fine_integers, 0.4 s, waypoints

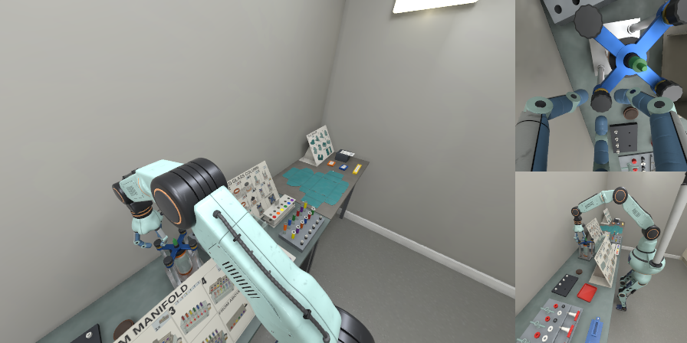R 601 90 224, 0 0 -100, -75 66 0, 39, tips 0 -28 146, 24 14 146, -24 14 146. Base. Camera 30 143 804, 57 -63 -53, -74 -67 0
60088,9026,22437,12999,-28584,-46,3916,0,-2760,14635,2416,1385,14616,-2351,1389,14647,0,0,0

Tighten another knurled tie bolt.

60118,9022,21380,14809,-27701,-51,3881,0,-2770,14634,2414,1342,14609,-2370,1443,14641,1,9,0
